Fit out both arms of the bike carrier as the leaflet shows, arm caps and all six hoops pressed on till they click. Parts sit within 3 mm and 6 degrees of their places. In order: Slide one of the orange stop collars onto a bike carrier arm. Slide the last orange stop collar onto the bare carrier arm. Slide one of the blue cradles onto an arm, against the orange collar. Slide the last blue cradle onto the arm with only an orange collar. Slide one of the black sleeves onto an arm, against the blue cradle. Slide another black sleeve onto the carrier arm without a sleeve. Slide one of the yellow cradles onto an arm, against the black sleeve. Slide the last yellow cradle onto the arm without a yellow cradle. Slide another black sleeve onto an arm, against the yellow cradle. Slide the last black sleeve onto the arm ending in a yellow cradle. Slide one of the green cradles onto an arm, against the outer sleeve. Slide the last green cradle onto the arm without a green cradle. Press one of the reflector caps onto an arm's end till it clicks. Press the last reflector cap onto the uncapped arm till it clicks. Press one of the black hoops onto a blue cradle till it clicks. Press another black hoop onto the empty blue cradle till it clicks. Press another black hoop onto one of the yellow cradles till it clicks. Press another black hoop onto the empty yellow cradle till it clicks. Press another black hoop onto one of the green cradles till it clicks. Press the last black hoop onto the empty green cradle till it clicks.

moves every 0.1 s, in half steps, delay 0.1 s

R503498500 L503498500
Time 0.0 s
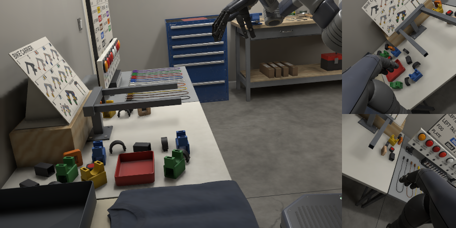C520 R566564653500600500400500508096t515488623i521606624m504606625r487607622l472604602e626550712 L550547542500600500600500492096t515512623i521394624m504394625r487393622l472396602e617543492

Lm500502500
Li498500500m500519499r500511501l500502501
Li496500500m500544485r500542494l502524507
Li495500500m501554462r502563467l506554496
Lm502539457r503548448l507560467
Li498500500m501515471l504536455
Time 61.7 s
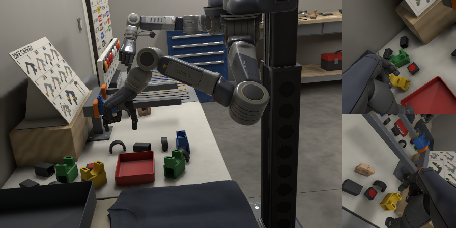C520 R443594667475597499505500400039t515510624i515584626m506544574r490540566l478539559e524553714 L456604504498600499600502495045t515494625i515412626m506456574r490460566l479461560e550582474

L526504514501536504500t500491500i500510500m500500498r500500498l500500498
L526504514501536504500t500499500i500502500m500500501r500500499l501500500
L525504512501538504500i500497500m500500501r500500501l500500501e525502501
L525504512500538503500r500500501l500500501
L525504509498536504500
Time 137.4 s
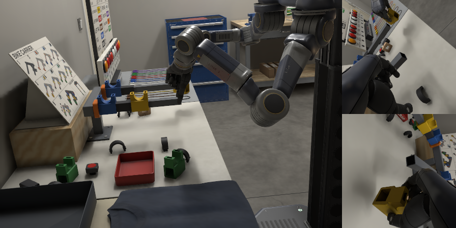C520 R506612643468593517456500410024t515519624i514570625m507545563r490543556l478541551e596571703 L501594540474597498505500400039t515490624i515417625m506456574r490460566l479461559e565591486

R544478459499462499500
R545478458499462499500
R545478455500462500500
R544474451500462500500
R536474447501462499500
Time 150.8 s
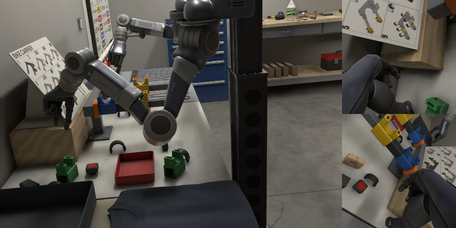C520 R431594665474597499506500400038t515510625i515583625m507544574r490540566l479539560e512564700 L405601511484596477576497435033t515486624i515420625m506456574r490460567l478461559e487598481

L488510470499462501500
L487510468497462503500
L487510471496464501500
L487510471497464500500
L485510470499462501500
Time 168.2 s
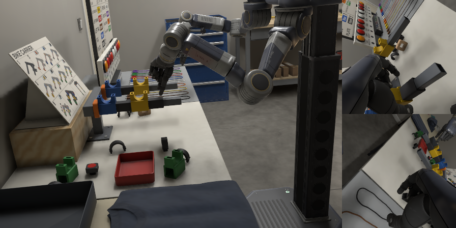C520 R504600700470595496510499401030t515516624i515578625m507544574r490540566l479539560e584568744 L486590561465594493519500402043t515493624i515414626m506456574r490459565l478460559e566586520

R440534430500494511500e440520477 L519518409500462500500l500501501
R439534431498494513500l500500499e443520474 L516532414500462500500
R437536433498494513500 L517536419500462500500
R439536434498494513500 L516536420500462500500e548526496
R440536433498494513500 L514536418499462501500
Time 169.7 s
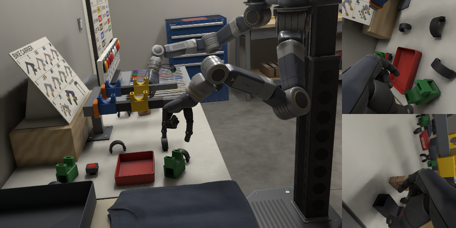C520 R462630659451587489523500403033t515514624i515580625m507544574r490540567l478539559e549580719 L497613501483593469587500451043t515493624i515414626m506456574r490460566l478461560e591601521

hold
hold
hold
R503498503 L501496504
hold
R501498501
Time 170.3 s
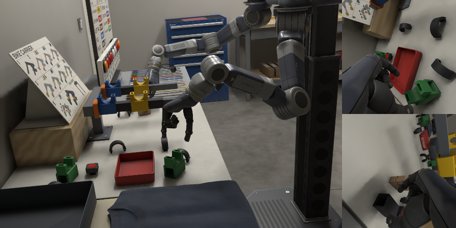C520 R462630660451587489523500403033t515514624i515580625m507544574r490540567l478539559e549580719 L497613502483593469588500452043t515493624i515414626m506456574r490460566l478461560e591601521

hold
hold
R496508498t500503500i500497500
R490520498t500505500i500495500
R486528497t500505500i500495500
R485530495t500504500i500495500
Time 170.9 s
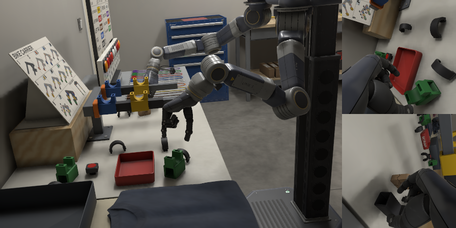C520 R460633659451587489523500403027t515518624i515576625m507544574r490540567l478539559e547581716 L497613502483593469587500452043t515493624i515414626m506456574r490460566l478461560e591601521

R487526495t500504500i500495500
R490520498t500504500i500495500
R494510500t500504500i500495500
R500502500t500504500i500495500
Rt500501500i500499500
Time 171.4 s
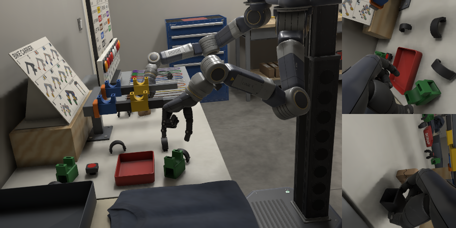C520 R457638658451587489523500403019t515523625i515569626m507544574r490540567l478539559e545582712 L497613502483593469587500452043t515493624i515414626m506456574r490460566l478461560e591601521

Rt500505499i500494499m500500499r500500499
Rt500511497i501489497m500500497r500500497l501501498
Rt501516496i502484495
R503496500m500500497r500500497l501501497
R504482502t501516496i502485496m500500497r500500497
R507466502m500500497r500500497l500500498
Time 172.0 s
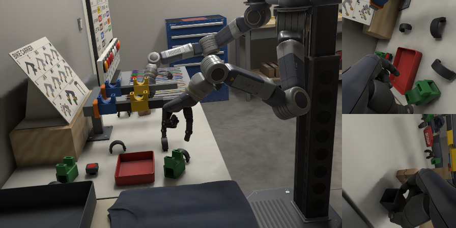C520 R457638658451587489523500403017t515524624i515567625m507544571r490540563l479540556e545582713 L497613502483593469587500452043t515493624i515414626m506456574r490460566l478461560e591601521

R524442502500502500500m500500497r500500497l500500498e512480533
R544424503500504500500e525476550
R566426504500504500500m500500497r500501497l500501498e543484558
R583438501500504500500e553490557
R591450492499506499500m500500497r500501498l500501498e555494550
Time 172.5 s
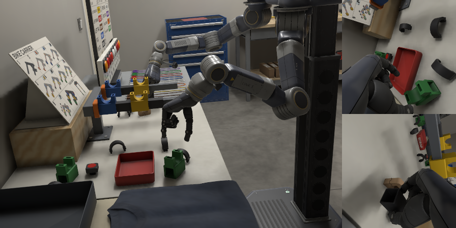C520 R468621659451586490521501402017t515524624i515568625m507544566r490541559l478541553e555577726 L497613502483593469587500452043t515493624i515414626m506456574r490460566l478461560e591601521

R594458478499506499500e551496540
R593466462500506500500m500501498r500501498l500501498e540496528
R589472452500508500500e529494519
R587478444499508499500e517494512
R584480438499506499500r499501499
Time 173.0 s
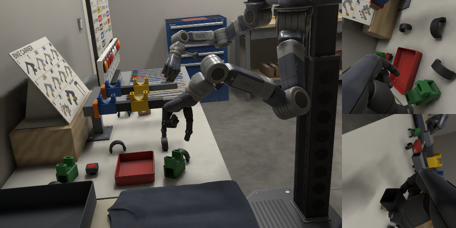C520 R493611650450586494514501401017t515524624i515568625m507545563r490542556l478542551e565576734 L497613502483593469587500452043t515493624i515414626m506456574r490460566l478461560e591601521

R583482434499506499500
R582482432499506499500
R577482431500506500500
R568484429500504500500
R529488437499504499500
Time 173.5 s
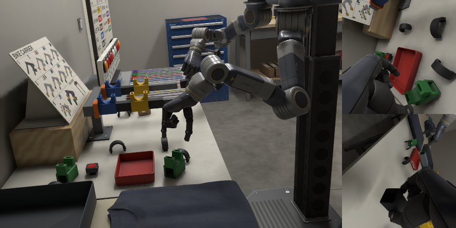C520 R515606632450586496508500400017t515524624i515568625m507545563r490543555l478542551e559577729 L497613502483593469587500452043t515493624i515414626m506456574r490460566l478461560e591601521

R489490453
R468494472
R468496489
R483498499
hold
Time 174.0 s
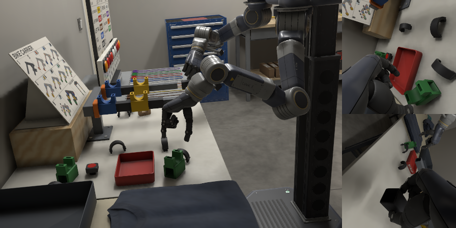C520 R511605622451587497506500400017t515524624i515568625m507545563r490543555l478542551e551577723 L496613502483593469587500452043t515493624i515414626m506456574r490460566l478461560e591601521

hold
hold
R497500500
R492500500501502501500
R489500500
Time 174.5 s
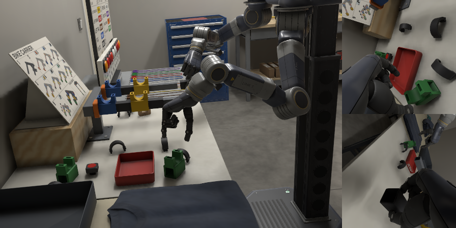C520 R510605622450587497506500400017t515524624i515568625m507545563r490543555l478542551e550577722 L497613502483593469587500452043t515493624i515414626m506456574r490460566l478461560e591601521

R489500500
R487498501
R487498501e493490501
R487498501
R490500501
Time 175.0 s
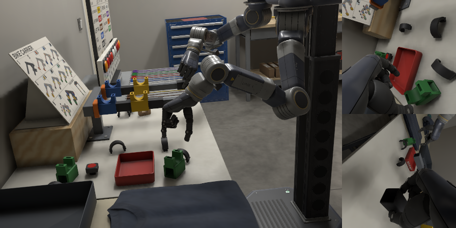C520 R506605622450587498506501400017t515524624i515568625m507545563r490543555l478542551e549575722 L497613502483593469588500452043t515493624i515414626m506456574r490460566l478461560e591601521

hold
hold
hold
R487498501
R466498499
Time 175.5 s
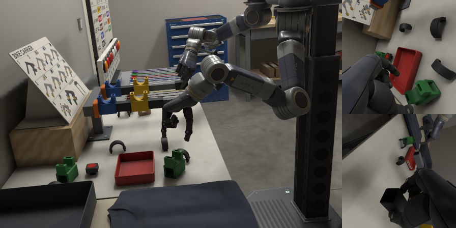C520 R505605622450587498506501400017t515524624i515568625m507545563r490543555l478542551e548575721 L497613502483593469587500452043t515493624i515414626m506456574r490460566l478461560e591601521

R441500498
R421500497
R414498496
R419498496e470484471
R438498498e477488475
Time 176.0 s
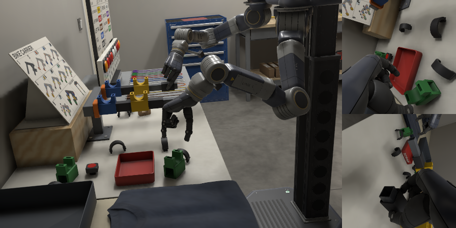C520 R485605621450587498506501400017t515524624i515568625m507545563r490543555l478542551e541572715 L497613502483593469587500452043t515493624i515414626m506456574r490460566l478461560e591601521

R459498500e486496483
R476498501e492498488
R486498500e493496493
R494498500
hold
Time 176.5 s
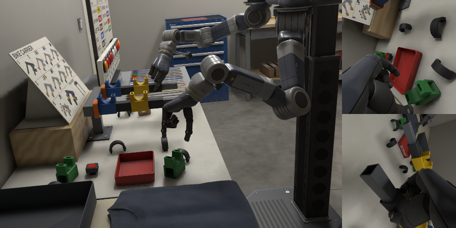C520 R476605620450587498506501400017t516524624i515568625m507545563r490543555l478542551e539570712 L497613502483593469587500452043t515493624i515414626m506456574r490460566l478461560e591601521

hold
hold
R501500501t500508498i501492498
R504500502t499500500i499500500
Rt500499500i500502500
Rt500498500i500503500
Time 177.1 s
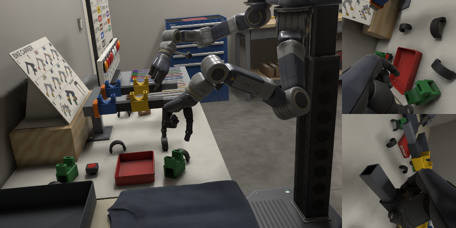C520 R477605620450586498506501400020t515522624i515569625m507545563r490543555l478542551e539571712 L497613502483593469587500452043t515493624i515414626m506456574r490460566l478461560e591601521

Rt500497500i500503500
Rt500492500i500508500m500499503r500499502l500499501
Rt500493500i500508500m500500506r500498506l501497503
Rm500500506r500499505l501498506
Rm499500506l500499504
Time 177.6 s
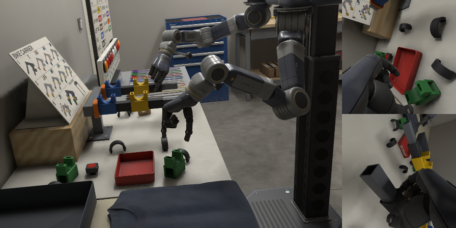C520 R477605620450586498506501400032t515515624i515578625m507544568r490541560l479540554e539571712 L497613502483593469587500452043t515493624i515414626m506456574r490460566l478461560e591601521

R507490502i500501500m499499505r500500502l500500502 L503508503
R514476503r500500502l500500502 L504524504
R518452505m500500502r500500502 L504534504
R521426502r500500502 L500538500
R511414515r500500502l501500502e490454507 L500530497
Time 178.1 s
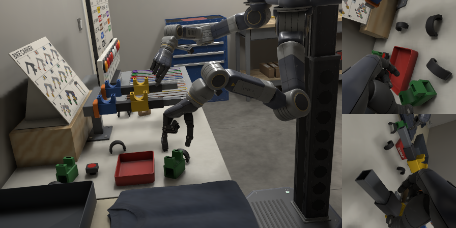C520 R480595621450586497506500400032t515514624i515579625m506544574r490541563l478540558e538566713 L497620502483593469587500452043t515493624i515414626m506456574r490460566l478461560e593604524

R492418532r500500502e497456514
R480448557e509478522
R482492580r500499501l500499501e528508536
R487518580e535522538
R492520559e529518528
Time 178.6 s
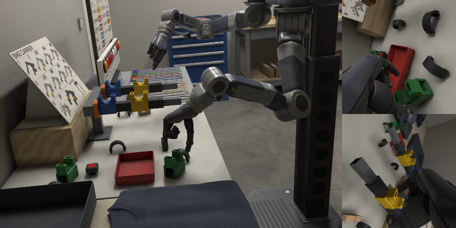C520 R476586636450586497506500400033t515514624i515579625m506544574r490540566l478539560e543563721 L497622502483593469587500452043t515493624i515414626m506456574r490460566l478461560e593604524

R497512532e515510513
R501504513
hold
hold
hold
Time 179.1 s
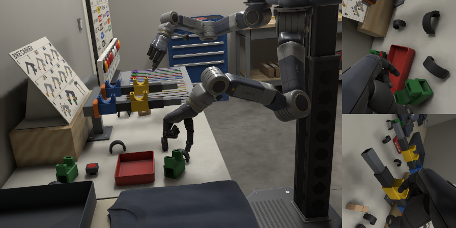C520 R476588640450587497506500400033t515514624i515579625m506544574r490540566l478539560e545564723 L497622501483593469587500452043t515493624i515414626m506456574r490460566l478461560e593604524

L501510499t500496500i500504500
L497520494
L496530490t500496500i500504500
L495536488t500496500i500504500
L495538488i500504500
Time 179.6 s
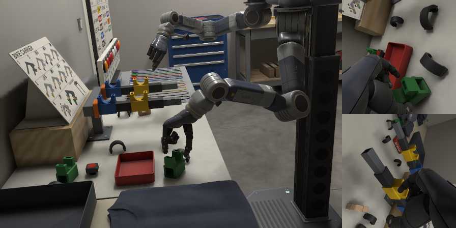C520 R476588640450587498506501400033t515514624i515579625m506544574r490540566l478539560e545564723 L495628499483593469588500452036t515488624i515419626m506456574r490460566l478461560e593605525

L496534490t500497500i500505500
L496526493t500496500i500505500
L497516494i500505500e502496496
Lt500496500i500506500
Lt500496500i500506500
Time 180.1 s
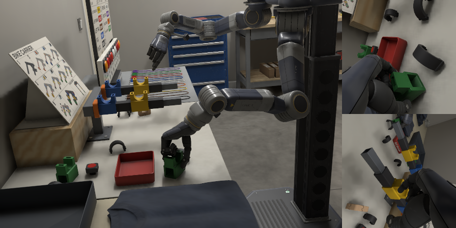C520 R476588640450587498506501400033t515514624i515579625m506544574r490540566l478539560e545564723 L494635497483593469588500452027t515483624i516427626m506456574r490460566l478461560e593605526

Lt500496500i500506500
Li500505499
L501500501t500489498i501512497m500500498r500500498l501499498
Lt501481496i502518495m500500497r500500497
L501496501t501479495i502519494m500500497r500500497l501499497
L503484503t502478495i503521494m500500497r500500497
L505466506500502500500m500500497r500500497l500500498
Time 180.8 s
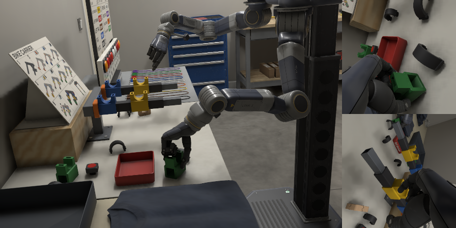C520 R476588640450587498506501400033t515514624i515579625m506544574r490540566l478539560e545564723 L494635497483593469587500452023t515481624i515430625m506456571r490460563l479460557e593605525

L511442517500508500500m500500497r500500497l500500498
L519424532500516500500m500500497r500500497l500500498
L529424549500526500500
L539436565500532500500m500500497r500499497l500499498
L541448574500534500500
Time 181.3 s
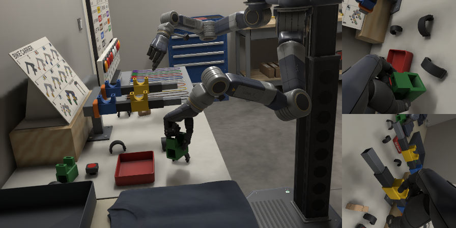C520 R476588640450587498506501400033t515514624i515579625m506544574r490540566l478539560e545564723 L499618506478593471579500439023t515481624i516430625m506456567r490460559l478460554e594603523

L543458578500534500500m500500497l500499498
L544468579501534499500e511502500
L544474579501536499500m500499498r500499499l500499499e510502499
L543478578501536499500
L541482579501536499500
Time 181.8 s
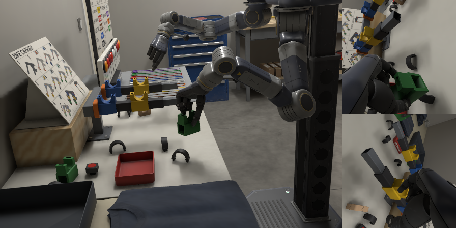C520 R476588640450587498506501400033t515514624i515579625m506544574r490540566l478539560e545564723 L510608527470593480555500417023t515481624i516430625m506456563r490458556l478458551e597605524

L541486582501536499500r500498499
L541488585501536499500
L541486588501536499500
L539486589501534499500
L531488592500532500500e486498502
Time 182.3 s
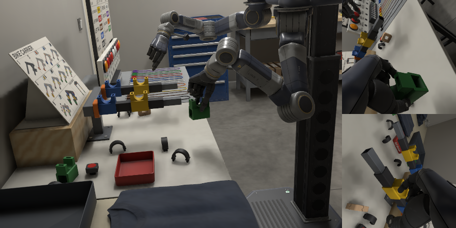C520 R476588640450587498506501400033t515514624i515579625m506544574r490540566l478539560e545564723 L520605550466593491525499403024t515481624i516430625m506455562r490457555l478458551e596607527

L518488590500530500500
L489490568501522499500
L462494541501512499500
L456496517501506501500
L466498504501502501500
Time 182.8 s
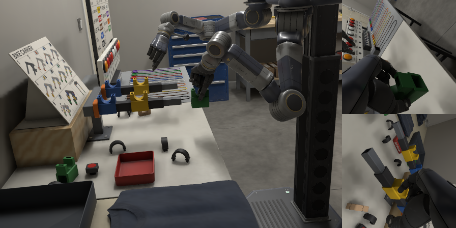C520 R476588640450586498506501400033t515514624i515579625m506544574r490540566l478539560e545564723 L518602569465594498505499400024t515481624i516430625m506455562r490457555l478458551e587603525

L484498501
hold
hold
hold
hold
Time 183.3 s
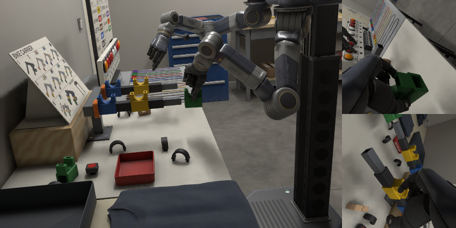C520 R476588640450586498506500400033t515514624i515579625m506544574r490540566l478539560e545564723 L514602569465593498504500400024t515481624i516430625m506455562r490457555l478458551e585602525

hold
L501500499
hold
hold
L503498500
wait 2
L500494500501500499500t503478495i502520494
L499490499504498496500
L497490497504498496500
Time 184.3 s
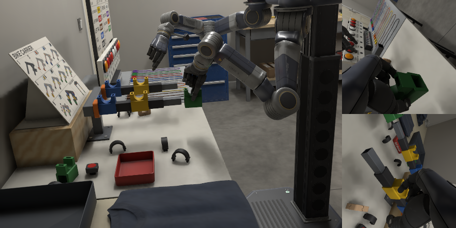C520 R476588640450586498506500400033t515514624i515579625m506544574r490540566l478539560e545564723 L514602568466594500505501400024t516481624i516430625m506455562r490457555l478458551e584602525

L496492498504498496500
L494494500
L492496500
L486498500
L486498500
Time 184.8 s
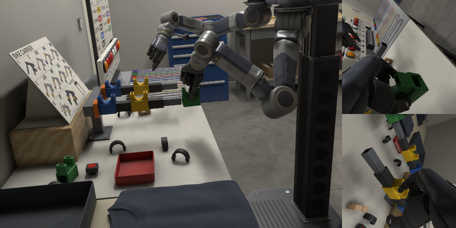C520 R476588640450586498506501400033t515514624i515579625m506544574r490540566l478539560e545564723 L511601568468595501506503400024t517481624i516430625m506455562r490457555l478458551e582600524

L489498500
L492498500
hold
hold
hold
L489500500
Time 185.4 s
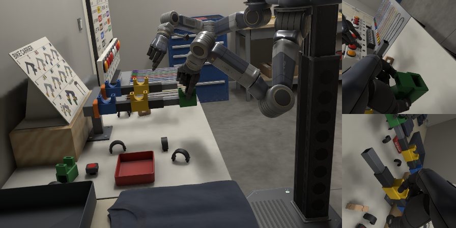C520 R476588640450587498506501400033t515514624i515579625m506544574r490540566l478539560e545564723 L509601568468595501506503400024t517481624i516430625m506455562r490457555l478458551e580599524

L473500498
L455498498t500478495
L443498498
L453498497
L469498499
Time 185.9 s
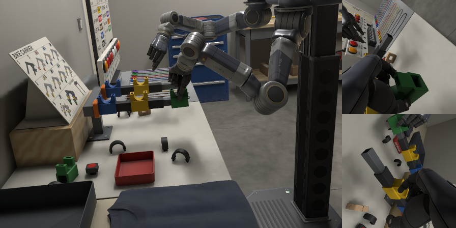C520 R476588640450587498506501400033t515514624i515579625m506544574r490540566l478539560e545564723 L498601567468595501506503400024t515481624i516430625m506455562r490457555l478458551e572595523

L483496499
L490498501
L496498501
hold
L500498500
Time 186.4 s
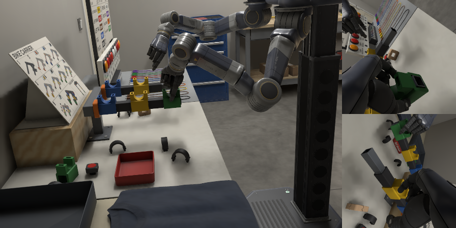C520 R476587640450586498506501400033t515514624i515579625m506544574r490540566l478539560e545564723 L494601567468595501506503400024t515481624i516430625m506455562r490457555l478458551e570593523

hold
Lt501484497i501515497
L503500500t500494499i500505499
L506500500t500501500i500499500
Lt500502500i500498500e502496493
Lt500503500i500497500
Lt500504500i500496500
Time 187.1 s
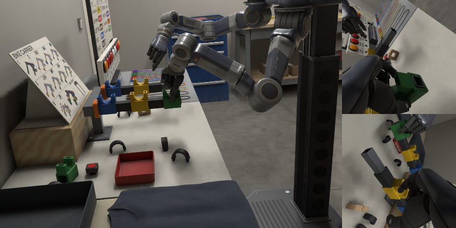C520 R476588640450587498506501400033t515514624i515579625m506544574r490540566l478539560e545564723 L494601567468595501506503400027t515483624i515427626m506455562r490457555l478458551e571593522

Lt500508500i500490500m500501505r500502504l501502503
L503498500t500506500m500501506l500501503
Lt500503500m500500507r500502507l500501504
Lm500500506r500501504
R501490499 L504490502m500500505
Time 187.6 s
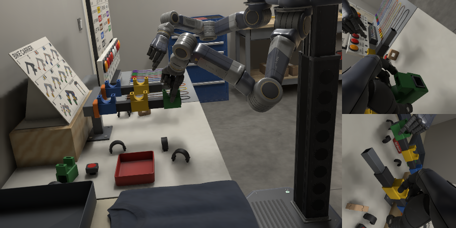C520 R476588640450586498506501400033t515514624i515579625m506544574r490540566l478539560e545564723 L495601567468595501506503400039t515490624i515417626m506456570r490459562l478459555e571593522

R503474500 L508478500r500500502l500500502
R503452500 L503456497m500500502
R503428500 L493434496r500500502
R501428501e486454497 L489426497r500500502l501501503
R503446500e489468494 L493430501
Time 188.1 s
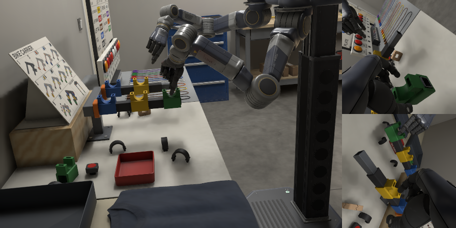C520 R476575640450586497506500400033t515514624i515579625m506544574r490540566l478539560e542556723 L494589566468595501506503400039t515490624i515417626m506456574r490459565l478460558e565586520

R503470500e493482496 L501442504l501501501
L511460503
R501498501 L511478503
L507490502
hold
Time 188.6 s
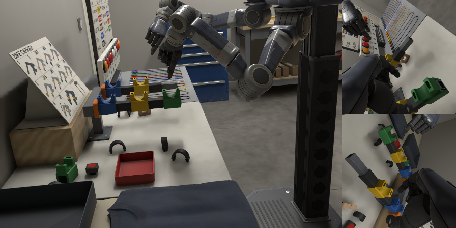C520 R476570640450587498506500400033t515514624i515579625m506544574r490540566l478539560e542554722 L494578567468595501506503400039t515490624i515417626m506456574r490459566l479461559e562580519

hold
hold
B503502500
B512508499
B524517499
B534524499
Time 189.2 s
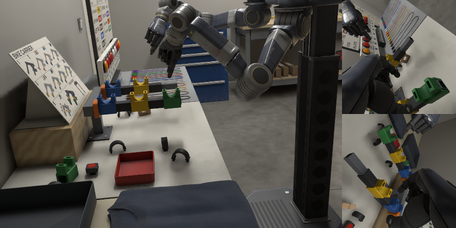C520 R473569639449586497506500400033t515514624i515579625m506544574r490540566l478539560e537554718 L492577566467594501506503400039t515490624i515417626m506456574r490459566l479461559e557580515

B542530498
B546533498
B547534498
B545532498
B541528498
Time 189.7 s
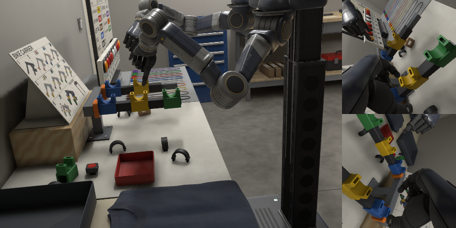C520 R449570620450587498505501400033t515514624i515579625m506544574r490540566l478539560e514554700 L468579547468595501505503400039t515490624i515417626m506456574r490459566l479461559e533580497

B533522499
B522516499
B511508499
hold
hold
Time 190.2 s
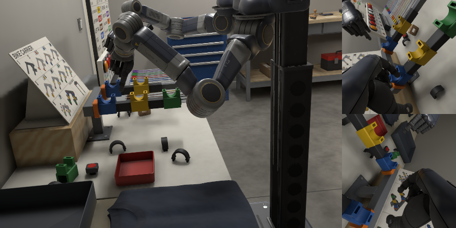C520 R437570611450587498504501400033t515514624i515579625m506544574r490540566l478539560e505554693 L455579537468595502505503400039t515490624i515417626m506456574r490459566l479461559e522580489

hold
hold
hold
hold
hold
